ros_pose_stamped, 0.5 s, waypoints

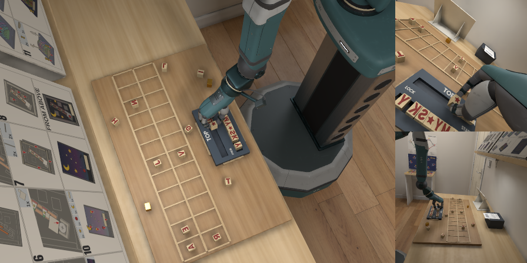R 494 81 70, 0 11 -99, 100 -1 0, 8, tips 15 29 124, 15 61 126, 7 44 71. Base. Camera 753 526 1206, -17 -35 -92, -92 38 2
pose: {position: {x: 0.4944, y: 0.0811, z: 0.0702}, orientation: {x: -0.708, y: -0.704, z: -0.040, w: 0.037}}
gripper: {position: 0.0082}
thumb: {thumb_x: 0.0148, thumb_y: 0.0293, thumb_z: 0.1242}
index: {index_x: 0.0154, index_y: 0.0610, index_z: 0.1257}
middle: {middle_x: 0.0067, middle_y: 0.0441, middle_z: 0.0711}
base: {forward: 0.0000, left: 0.0000, turn_left: 0.000}

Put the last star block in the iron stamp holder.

pose: {position: {x: 0.4962, y: 0.0803, z: 0.0562}, orientation: {x: -0.711, y: -0.701, z: -0.046, w: 0.037}}
gripper: {position: 0.0000}
thumb: {thumb_x: 0.0159, thumb_y: 0.0328, thumb_z: 0.1239}
index: {index_x: 0.0162, index_y: 0.0580, index_z: 0.1254}
middle: {middle_x: 0.0067, middle_y: 0.0439, middle_z: 0.0709}
base: {forward: -0.0008, left: 0.0000, turn_left: 0.000}
